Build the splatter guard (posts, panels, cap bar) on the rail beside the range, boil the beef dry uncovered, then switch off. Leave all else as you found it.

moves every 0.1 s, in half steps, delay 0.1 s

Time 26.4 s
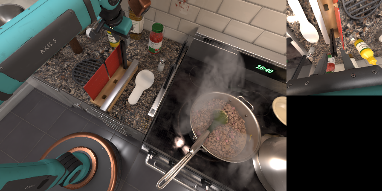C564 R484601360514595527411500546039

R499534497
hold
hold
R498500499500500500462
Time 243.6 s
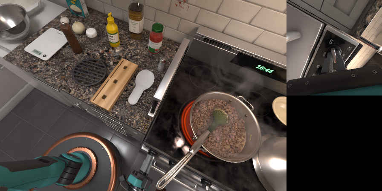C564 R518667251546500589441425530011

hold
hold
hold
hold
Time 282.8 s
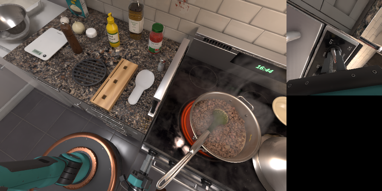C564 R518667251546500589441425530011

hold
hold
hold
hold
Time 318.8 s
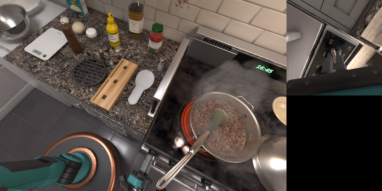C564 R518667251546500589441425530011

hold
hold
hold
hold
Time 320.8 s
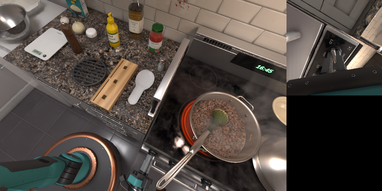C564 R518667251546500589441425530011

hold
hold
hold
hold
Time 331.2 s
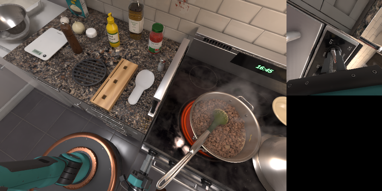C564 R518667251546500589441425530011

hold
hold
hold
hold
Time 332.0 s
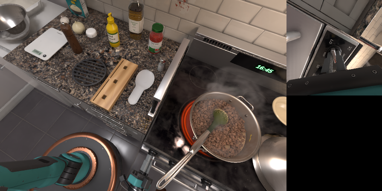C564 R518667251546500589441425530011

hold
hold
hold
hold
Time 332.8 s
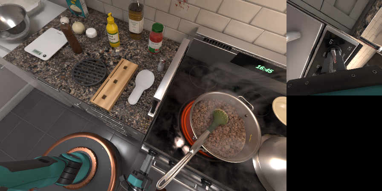C564 R518667251546500589441425530011

hold
hold
hold
hold
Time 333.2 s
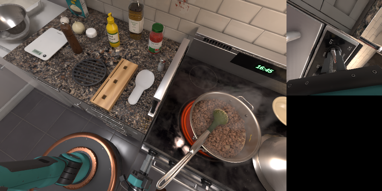C564 R518667251546500589441425530011

hold
hold
hold
hold
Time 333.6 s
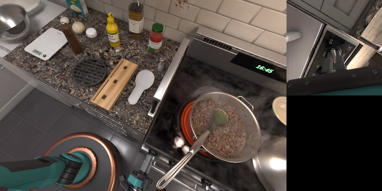C564 R518667251546500589441425530011

hold
hold
hold
hold
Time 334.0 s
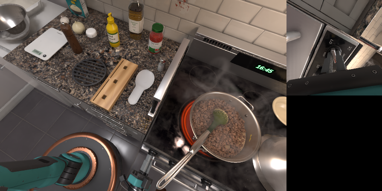C564 R518667251546500589441425530011

hold
hold
hold
hold
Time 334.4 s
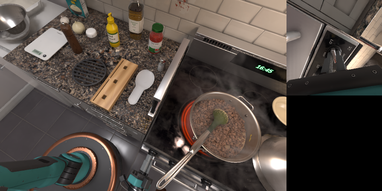C564 R518667251546500589441425530011

hold
hold
hold
hold
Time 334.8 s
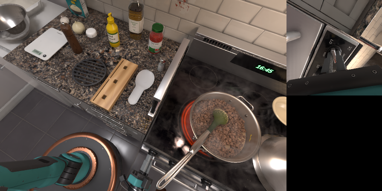C564 R518667251546500589441425530011

hold
hold
hold
hold
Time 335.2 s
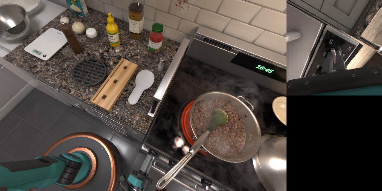C564 R518667251546500589441425530011

hold
hold
hold
hold
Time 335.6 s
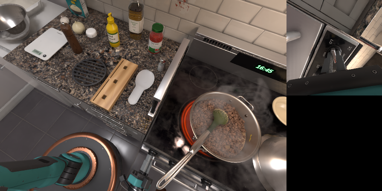C564 R518667251546500589441425530011

hold
hold
hold
hold
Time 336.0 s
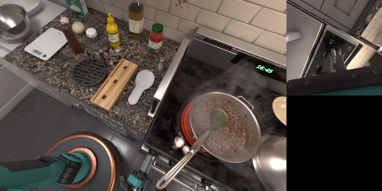C564 R518667251546500589441425530011

hold
hold
hold
hold
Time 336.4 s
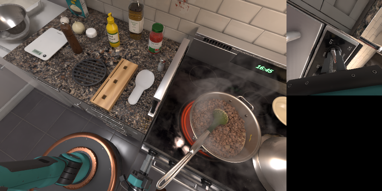C564 R518667251546500589441425530011

hold
hold
hold
hold
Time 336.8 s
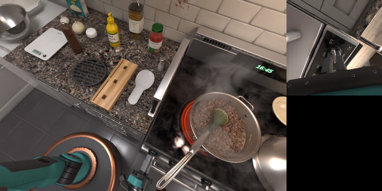C564 R518667251546500589441425530011

hold
hold
hold
hold
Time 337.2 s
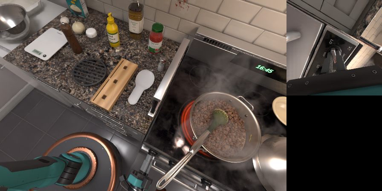C564 R518667251546500589441425530011

hold
hold
hold
hold
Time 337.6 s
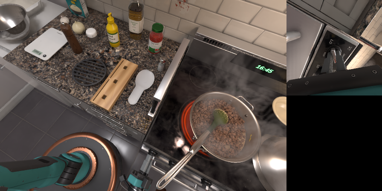C564 R518667251546500589441425530011

hold
hold
hold
hold
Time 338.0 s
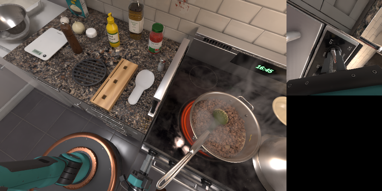C564 R518667251546500589441425530011

hold
hold
hold
hold
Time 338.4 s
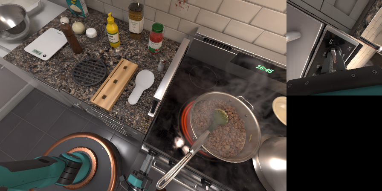C564 R518667251546500589441425530011

hold
hold
hold
hold
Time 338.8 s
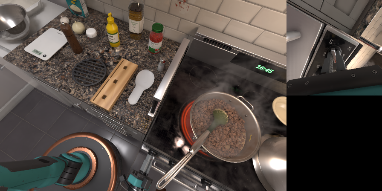C564 R518667251546500589441425530011

hold
hold
hold
hold
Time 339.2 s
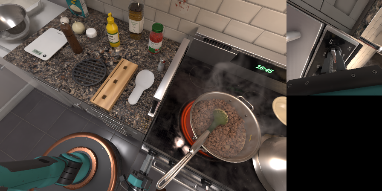C564 R518667251546500589441425530011

hold
hold
hold
hold
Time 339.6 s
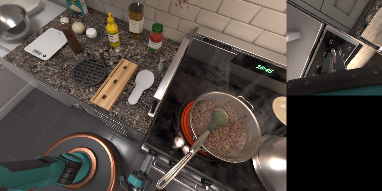C564 R518667251546500589441425530011

hold
hold
hold
hold
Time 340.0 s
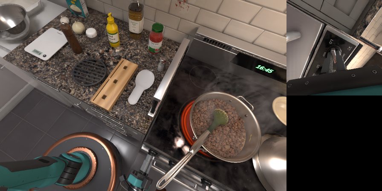C564 R518667251546500589441425530011

hold
hold
hold
hold
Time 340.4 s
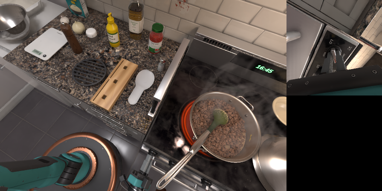C564 R518667251546500589441425530011

hold
hold
hold
hold
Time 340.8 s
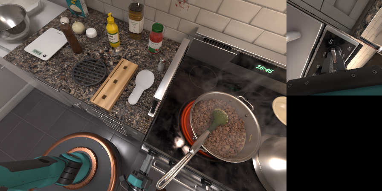C564 R518667251546500589441425530011

hold
hold
hold
hold
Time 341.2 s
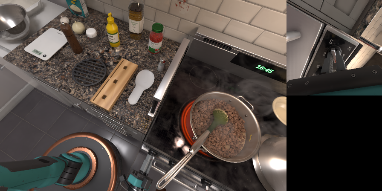C564 R518667251546500589441425530011

hold
hold
hold
hold
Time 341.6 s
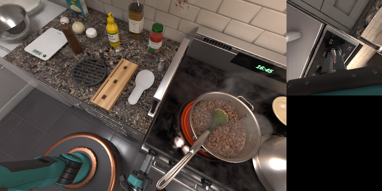C564 R518667251546500589441425530011

hold
hold
hold
hold
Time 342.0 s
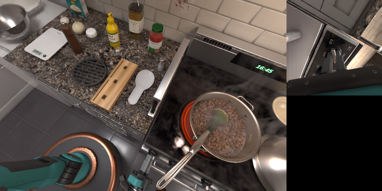C564 R518667251546500589441425530011

hold
hold
hold
hold
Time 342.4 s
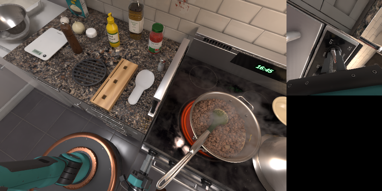C564 R518667251546500589441425530011

hold
hold
hold
hold
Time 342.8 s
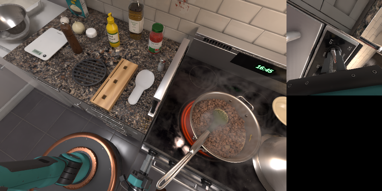C564 R518667251546500589441425530011

hold
hold
hold
hold
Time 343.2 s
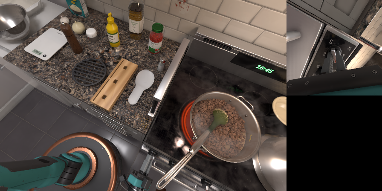C564 R518667251546500589441425530011

hold
hold
hold
hold
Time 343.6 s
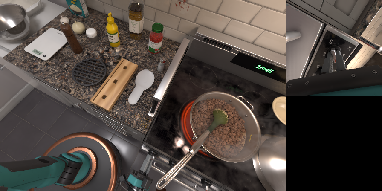C564 R518667251546500589441425530011

hold
hold
hold
hold
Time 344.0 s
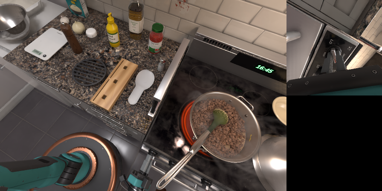C564 R518667251546500589441425530011

hold
hold
hold
hold
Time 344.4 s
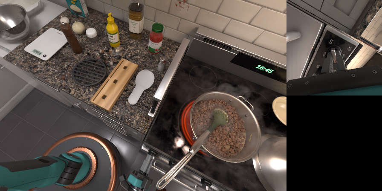C564 R518667251546500589441425530011

hold
hold
hold
hold
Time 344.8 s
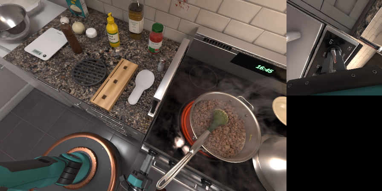C564 R518667251546500589441425530011

hold
hold
hold
hold
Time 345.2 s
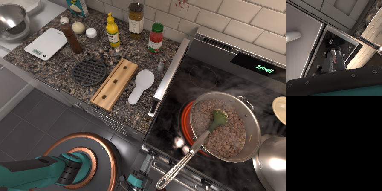C564 R518667251546500589441425530011

hold
hold
hold
hold
